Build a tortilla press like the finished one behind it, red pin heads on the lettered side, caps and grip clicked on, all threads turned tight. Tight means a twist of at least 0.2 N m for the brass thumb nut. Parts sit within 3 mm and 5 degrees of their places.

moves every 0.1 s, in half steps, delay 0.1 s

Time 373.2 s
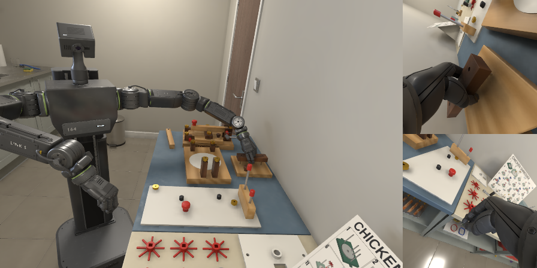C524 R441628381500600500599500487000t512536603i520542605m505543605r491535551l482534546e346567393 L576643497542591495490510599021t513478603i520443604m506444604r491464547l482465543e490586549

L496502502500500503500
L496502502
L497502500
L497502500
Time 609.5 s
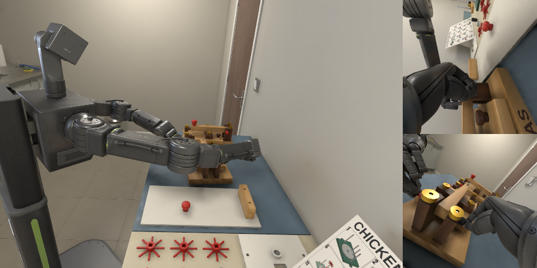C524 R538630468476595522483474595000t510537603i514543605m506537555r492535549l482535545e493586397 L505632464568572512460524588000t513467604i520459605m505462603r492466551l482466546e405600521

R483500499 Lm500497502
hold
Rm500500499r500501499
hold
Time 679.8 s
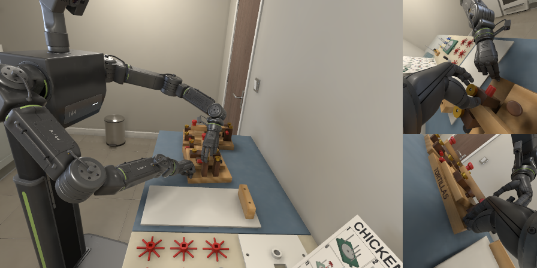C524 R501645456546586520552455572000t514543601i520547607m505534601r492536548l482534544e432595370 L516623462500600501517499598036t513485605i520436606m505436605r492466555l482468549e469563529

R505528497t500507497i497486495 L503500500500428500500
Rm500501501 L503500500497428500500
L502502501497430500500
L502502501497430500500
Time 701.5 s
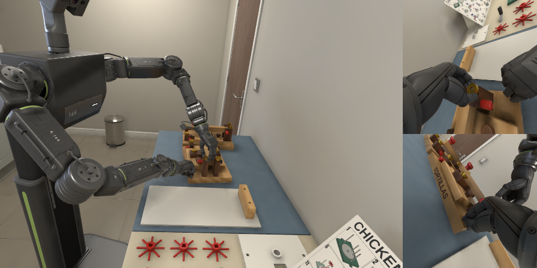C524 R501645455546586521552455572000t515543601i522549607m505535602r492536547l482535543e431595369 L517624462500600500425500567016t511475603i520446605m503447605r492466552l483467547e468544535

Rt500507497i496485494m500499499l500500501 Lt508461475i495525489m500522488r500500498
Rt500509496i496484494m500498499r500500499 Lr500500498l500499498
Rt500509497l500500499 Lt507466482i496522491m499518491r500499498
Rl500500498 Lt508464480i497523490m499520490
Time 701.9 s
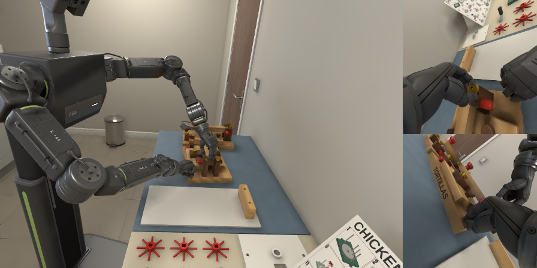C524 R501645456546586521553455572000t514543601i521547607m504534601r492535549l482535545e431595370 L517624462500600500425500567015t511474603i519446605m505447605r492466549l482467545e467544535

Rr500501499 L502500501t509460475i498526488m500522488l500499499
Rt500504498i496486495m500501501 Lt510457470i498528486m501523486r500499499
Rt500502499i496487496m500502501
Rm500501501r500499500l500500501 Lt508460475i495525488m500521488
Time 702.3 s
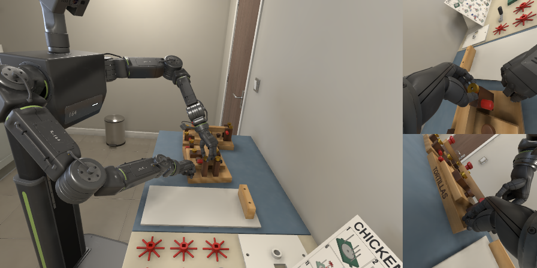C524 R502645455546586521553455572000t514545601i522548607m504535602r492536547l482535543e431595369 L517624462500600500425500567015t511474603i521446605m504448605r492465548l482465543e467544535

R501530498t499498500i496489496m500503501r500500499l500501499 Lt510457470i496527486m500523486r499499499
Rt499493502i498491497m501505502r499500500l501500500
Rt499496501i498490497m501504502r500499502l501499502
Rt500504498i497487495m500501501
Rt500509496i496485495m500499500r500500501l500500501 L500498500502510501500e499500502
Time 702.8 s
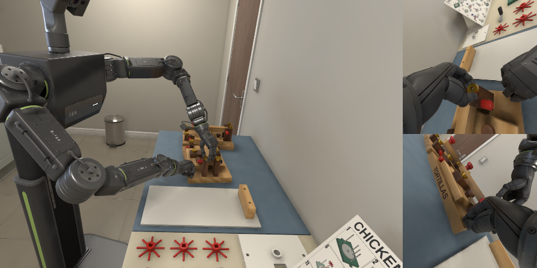C524 R501645456546586520553455572000t514543601i521548607m505535601r491536548l482534543e431595369 L517624462500600500425500567015t511474603i520446605m505448605r491464547l482465543e467544535

Rr500501499l500501499 L500500500502520501500e496508507
Rr500501498 L500500500500528500500
L500500500500532500500
Rt500506497i495486495 L500498500500532500500
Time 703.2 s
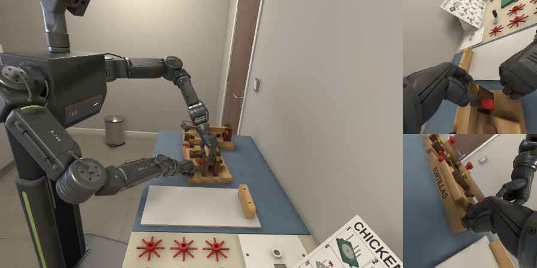C524 R502645456546586520553455572000t514544601i522547607m505534601r492536548l482535544e431595370 L517624462500600500431500573015t513475604i519446605m505448605r491464547l482465543e467545536

L500498500500534500500t507457470m499522487
L498498499499534502500
L498500499499534502500i497529486m499521488
Rt500505497i498487495m500502501r500500499l500501499 L497500497500534500500
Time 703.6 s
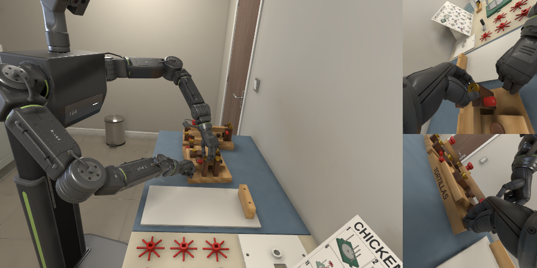C524 R501645456546586521553455572000t514543601i520547607m504533601r492536547l482535543e431595370 L517623462500600500446500584015t516474603i519445605m505449604r491464547l482465543e467545535

Rt501508497i497486495m500501501 L496500499500534500500
Rt501508496 L496498499500534500500t501458471i497530485m499519489
L494498498499534502500
Rt501507497l500499500 L494498498499530502500
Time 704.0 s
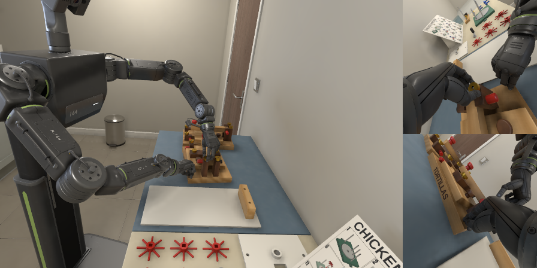C524 R501645456546586521552455572000t513543601i520547607m504533600r492536547l482536542e431595370 L518624462500600500463500593014t520474603i519444606m505451604r491464547l482465543e467549536

Rt501508496 L494498498499522502500t498458472m500517490
L498500499500494500500
Rt501507497
Rm500501501 Lt496458471i497531484
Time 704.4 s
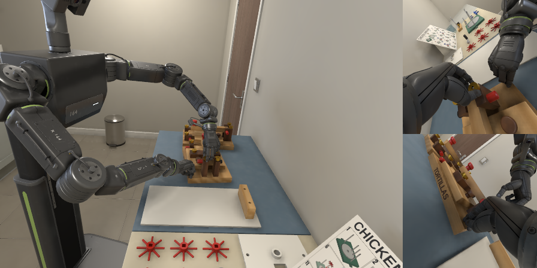C524 R501645456546586521552455572000t513543601i520547607m504533600r492536547l481535542e431595370 L518624462500600499473501596013t521474603i518444606m504452604r491464547l482465543e467552536

Rt501507496i498487495
Rt501506496l501500501 Lt496458471
Rt500499499i499491497m500504503r499501499l500501499
Rt499494501i500494498m500507504r500501500l500501500 Lt495458472i496530485m500516491
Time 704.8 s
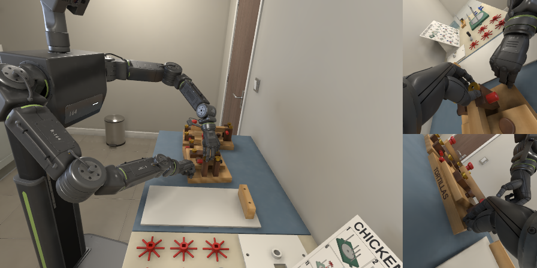C524 R501645456546586520552455572000t513544601i520547607m504533600r492536547l481535542e431595370 L518624462500600499468501595013t520474603i520444606m504452604r491464547l482465543e467551536

Rt499494501r500500502l501500501 L498498499502504501500
Rt498495501r500499503l501499503 L494498498502510501500
Rm500506504r500498503 L491498495502518501500
Rl500499502 L490498497502520501500
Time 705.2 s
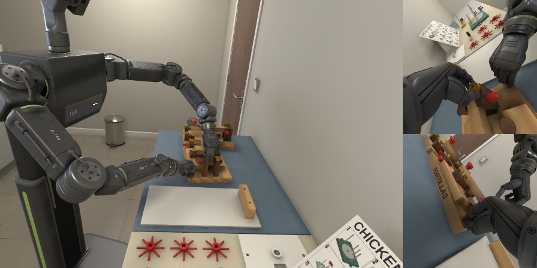C524 R502645456546586520553455572000t514541601i521547607m504534601r492536548l482535543e431595370 L518623462500600500469501595014t517474603i520444606m506451605r491464547l482465543e467551536

Rr500499501 L490498497502520501500
R499528494t498498501m500505503r500500501
Rt499504499i497490497m500502501
Rt500510496i496487495m500499499r500501499l500500499
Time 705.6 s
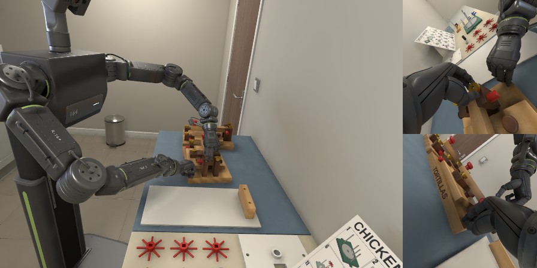C524 R502645456546586521553455572000t514541601i522547607m504535602r492535550l482534545e431595370 L518623462501600500478500597014t516474603i520444606m506450605r491464547l482465543e467553535

Rr500501498l500501498
Ri496486495
Rt500507498r500501498 L498500499500500500500
hold
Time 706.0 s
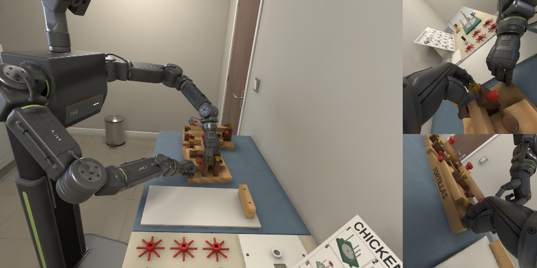C524 R502644456546586521553455572000t514544600i522548607m504534601r492536549l482535544e431595369 L518623462501600500478500598014t516474603i520444606m506450605r491464547l482465543e467553535

Rl500500499
hold
Rt500505497 L500500500500500500500
Rm501500500
Rm500499500 Lt498457471i496529485m498517490
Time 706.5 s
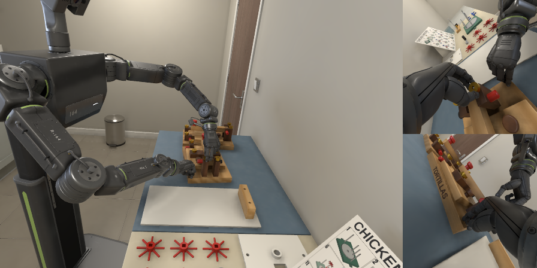C524 R502645456546586520553455572000t514545601i522548607m504535601r492536547l481535543e431595369 L518623462501600500477501597014t516474603i520445606m506450605r491464547l482465543e467553535

Rt500506497
Rt499506496i496486495
L500500500500500500500
hold
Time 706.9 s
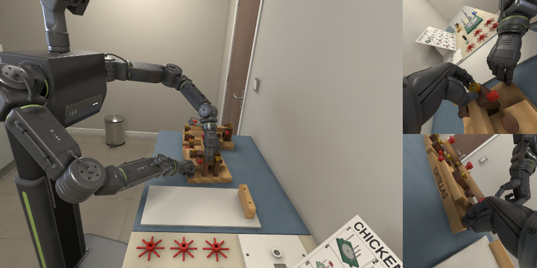C524 R502645455546586520553455572000t514545600i522548607m504534601r492536547l481535543e431595370 L518623462501600500476501597014t514474603i520444606m506450605r491464547l482465543e467553535

hold
hold
Rt499502499i496487496m500501501r500500499l500501499 L497500497502504501500t498470485i498520492m499512494
Rt498493503i497491498m501505503r499501498 L489498504503506503500t506513507i500500501m499502499
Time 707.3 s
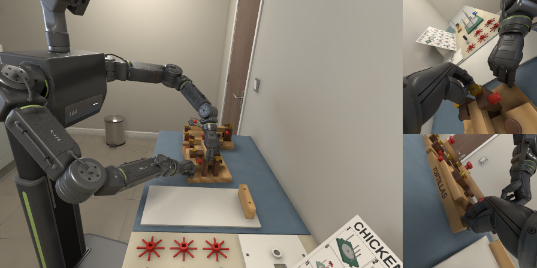C524 R502645455546586521553455572000t514546600i523549607m504534601r492536547l481535543e431595370 L518624461501600499476501597000t504448590i519451604m506452604r491464547l482465543e467553535

Rt498492503r499500500l501500501 L488496508502508504500t504527513i500492502m500497501
Rr500499502l501499502 Lt509526512i499492502m500496501
Rt498497501i497489497m500503502r500498503l501498503 Lt507522508i500494500m500497500
R503530497t499504498i496486496m500501500 Lt506520507i500495500m500498500
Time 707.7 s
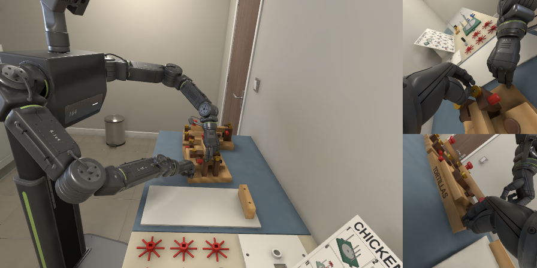C524 R501645455546586520553455572000t515543601i523549607m505535602r491536548l482535543e431595370 L517622461501600500479500598002t507460598i520444606m506448606r491464547l482465543e467553535

Rt500509496i495483494m500498498 Lt506524506i500493500m499493500r500500501l500500501
Rr500501499l500501499 Lt506529505i500492500m499488499r500502505l501502502
Rt500507497m500499499r500501498 Lt506532505i500496500m500491500r500501504l500502505
R500530500i493483494 Lt507534505r500502504l500501503
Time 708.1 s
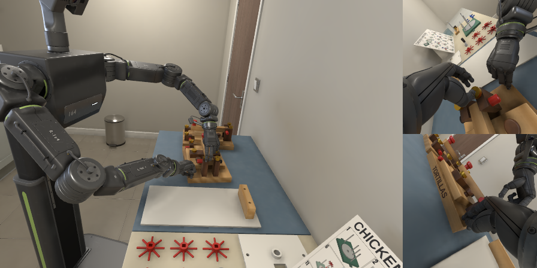C524 R502645455546586521553455572000t516545600i524549607m505535601r491536549l482534544e431595370 L517622461501600500480500598019t511468600i520436606m505438605r491466550l482466545e467553535

Ri493483494l500501499 Lt507536503r500500504
Lt508538503i500501500r500500504l501500501
L496506515500496503500t509540501r500500502
Rt499502499i495484495m500500501r500501498l500500499 L497488516500492503500t509541500r500500502l500500501
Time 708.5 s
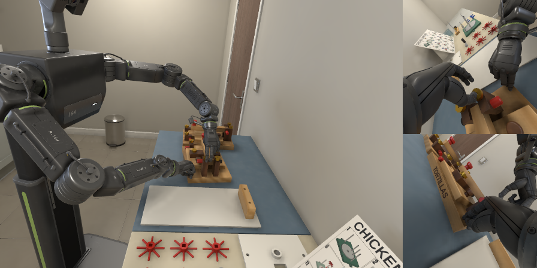C524 R501645455546586521553454572000t516546600i523551608m505535601r491536548l481535543e431595370 L517621460501600500480500598024t511472602i520436606m506436605r491466554l482467547e467553535

Rt498494503i496488497m500504503 L502480520500480503500t510543499r500500501l500500501
Rt498493503m500505503r500500501l501500500 L514478514500462500500t500508499l500500501
Rt498494502i498490497m500505502r500499502l501499502 L525488507502446501500t495482502l500500501e502456501
Rt499501500i497488496m500502501r500499503l501499503 L529496506502432501500t493476502l500500501
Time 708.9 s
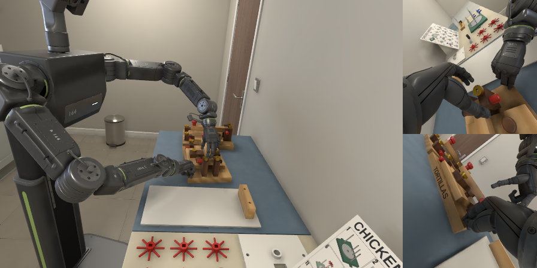C524 R501645456546586520553455572000t515543601i521549607m505536602r491536547l482535542e431595370 L518618463500600500467500594059t518507604i520436606m506436605r491466555l482467549e466550537

Rt500507497i496484494m500498499l500499502 L531498507499426502500t496482500
Rt500508496r500500499l500501500 L531498510497422500500l501500501
Rl500501499 L531498510497420500500
Rt500505497i496486495m500501500 L529498508500420500500
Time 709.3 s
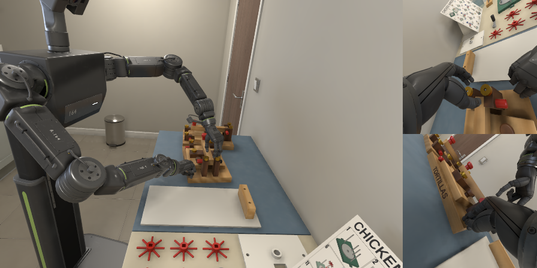C524 R502645456546586521553455572000t515544601i522547607m505535601r491536548l482535544e431595370 L522618464499600500432499573037t513486604i520436606m506436605r491466556l482467550e467543535

Rm500501500 L531498507500424500500
Rt500507497i495486495m500499500 L526498506498432499500
Rt500507497m500499500l500500499 L523500506498442499500
L519502505498452499500
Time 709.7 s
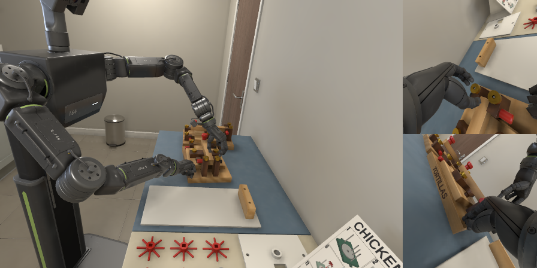C524 R501645456546586521553455572000t514544601i522547607m505534601r492536548l482535544e431595370 L527617465499600499408499539036t513485604i520436606m506436605r491466556l482467550e469543533

Rt500504498i496487495m500501501 L515508504500466500500
Rt499498500i498490497m500504502r500501498l500501499 L510518503500478500500e507506485
Rt498493502i499493498m500506504r500501500l501500500 L504522501
Rt499497501i499491498m500505503r500499502l501499502 L503518500
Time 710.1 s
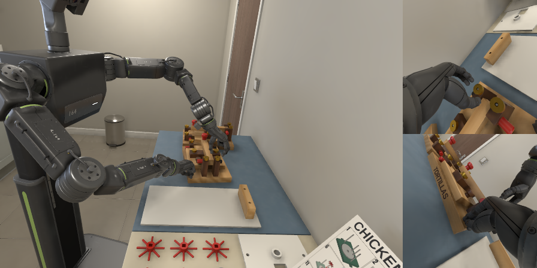C524 R501645456546586521553455572000t514543601i521548607m504534601r492536547l481536542e431595370 L529619466499600499402499521036t513485604i520436606m506436605r491466556l482467550e470544530

Rt500504498i497487496m500501501
Rt500509496i496484494m500499499r500500501
Rr500501499l500500499
Rt500507497
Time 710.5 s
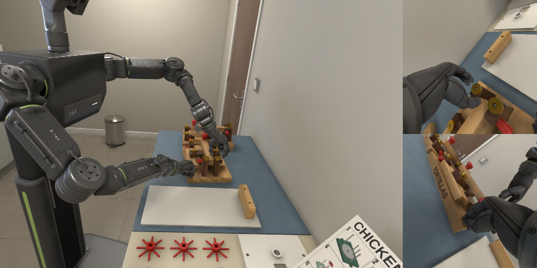C524 R502645455546586521553455572000t515545600i523549607m504535601r492535549l482534544e431595370 L529620465499600499402499520036t513485604i520436606m506436605r491466556l482467550e470545529

Rl500501499
Rr500500499
L502500501
L503496497501500498500
R500530497t499502499i494486495m500500501r500501499l500500499 L505492494
Rt498493503i495490497m501504503r500501498 L506490489503500500500
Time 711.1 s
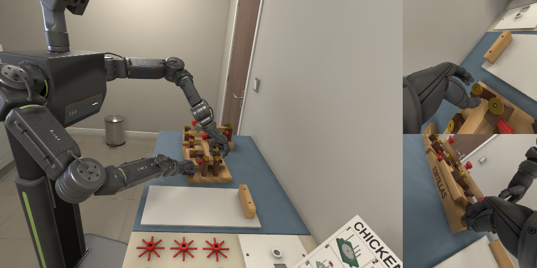C524 R502644455546586521553455572000t515546600i524548607m504535601r492536547l482535543e431595370 L529620465499600499402500520036t513485604i520436606m506436605r491466556l482467550e470545529

Rt498493503i496491497m501505503r499500500l501500500 L506492492503500500500
Rr500499502l501499502
Rr500499503l501499503 L504498498
Rt499501500i496486496m500501501r500499503 L503500500
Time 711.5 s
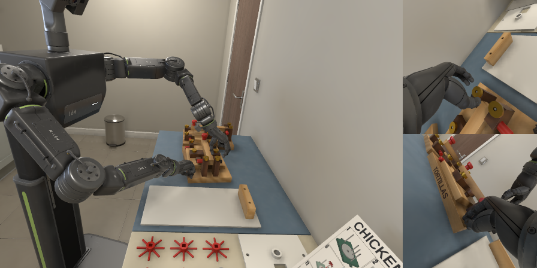C524 R501645455546586521553455572000t515543601i522550608m505536602r492536548l482535544e431595370 L529618464500600501402500520036t513485604i520436606m506436605r491466556l482467550e471544528

Rt499507496i495483494m500498499r500500501l500500501
Rt500508496r500500499l500500499
Rt499503498i496485495m500500499
R505528497t499504498i497484495
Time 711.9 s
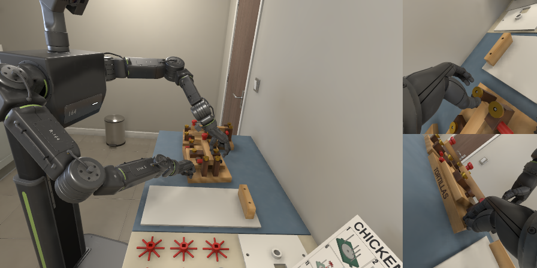C524 R501645456546586521552455572000t515545601i521550607m505535602r492535549l482534544e431595370 L529618464500600501402500520036t513485604i520436606m506436605r491466556l482467550e471544528

R505530497t499506497i497483494m499500500
R505530497t500507496i496483494m500499500r500501499l500501499
hold
L502504501
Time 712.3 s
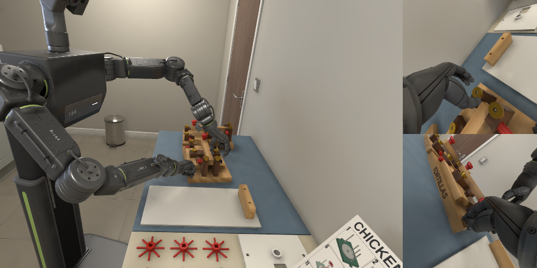C524 R501645456546586521553455572000t514545600i522549607m504534601r492536548l482535543e431595370 L530618464500600501402500520036t513485604i520436606m506436605r491466556l482467550e471544528

Rt499503499i496485495m500501501r500501498l500501499 L502514504
Rt498495502i498489497m500505503 L502526504498502499500
Rt498493502i499490497m500506503r500499500l500499500 L502532504
Rr500498503l501499502 L503528503
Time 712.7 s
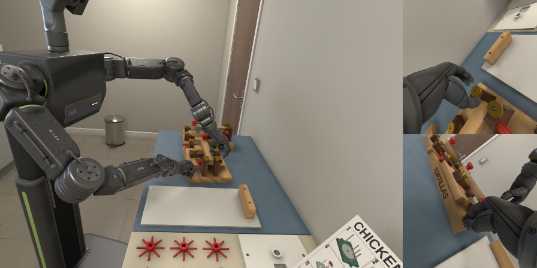C524 R501645456546586521552455572000t515544601i521550607m504535602r492537546l481536542e431595370 L529620464500600500402500520036t513485604i520436606m506436605r491466556l482467550e471545528

Rt499501500i497487496m500502501l501499503 L503518503
Rt500507497i495484494m500499499l501500502
Rt500509496m500498499r500501499l500500499
hold
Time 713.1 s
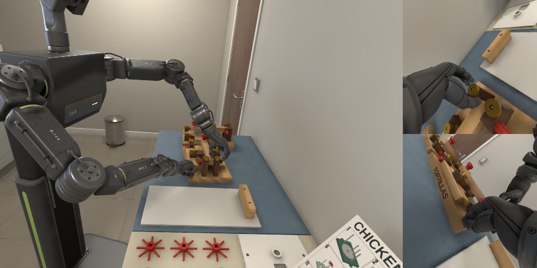C524 R501645456546586521552455572000t514544601i521548607m504535601r492535549l482535545e431595370 L529623465501600500402501521036t513485604i520436606m506436605r491466556l482467550e471547528

hold
Rr499500499
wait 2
L503504497
Rt500505498i498486495m500502501r500501499l500501499
Rt499495502i499492498m500506504r500501498
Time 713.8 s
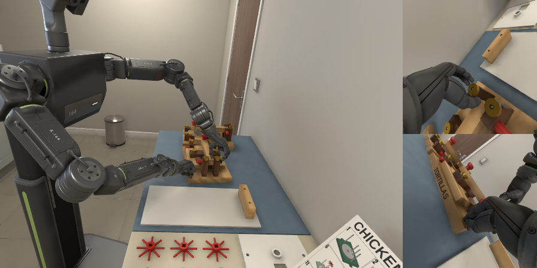C524 R501645456546586521552455572000t514544601i520548607m504534601r491536547l482535543e431595370 L529623465501600500402501521036t513485604i520436606m506436605r491466556l482467550e471547528

Rt499494502i499492498r501500500l501500500 L504502498
Rr500499502l501499502
Rt499500499i497488496m500502501r500499503l501499503
Rt500506497i496485495m500499499l500500501
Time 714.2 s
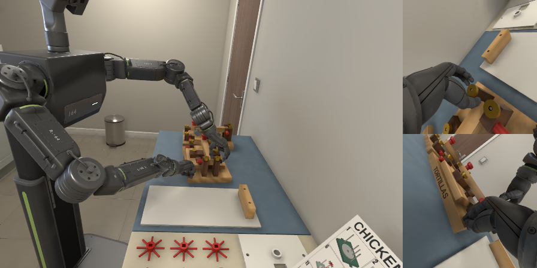C524 R501645456546586521552455572000t514543601i522549607m504536602r492536548l482535544e431595370 L530623464501600500402501521036t513485604i520436606m506436605r491466556l482467550e471547527

Rt500508497i496483494m500498499r500500499 Lt500496500i500506500m500505500
Rl500500499
Ri495483494r500501498l500500499 Lt500496500i500507500m500505500
Rt500506497m500499499 Lt500496500i500507500m500506500
Rt500504498i495485495 Lt500496500i500507500m500505500
